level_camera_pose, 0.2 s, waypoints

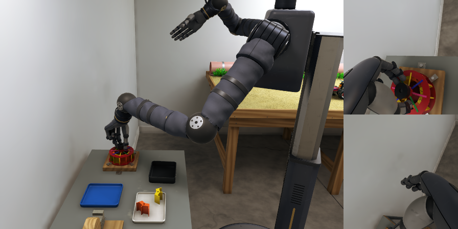R 28 109 1317, -72 47 -51, -36 38 85, 96, tips 15 -12 123, 21 106 124, 4 106 125, -13 107 122, -28 104 102. L -196 535 997, 7 99 -10, 65 -12 -75, 38, tips 15 -20 124, 24 -73 125, 6 -73 125, -10 -40 66, -22 -39 59. Camera 1468, 1 37 93, 100 -2 0
R507527579428547449464538585096t500500500i500500500m500500500r500500500l500500500 L451634499507599490565488425038t500500500i500500500m500500500r500500500l500500500

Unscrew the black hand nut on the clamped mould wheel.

R507527579428547449465538585096 L451634499502599488525488404039l501499500
